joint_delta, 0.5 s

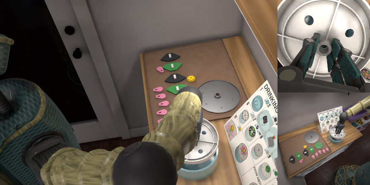R joints 166 47 3 131 -62 -54 5, 522 -371 157, 0 1 -100, 56 -83 -1, 27. Torso joints 629. Base. Camera 90 -832 1142, 33 59 -74, 76 -63 -16

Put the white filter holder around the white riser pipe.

R501499496501499499500473 B500500500
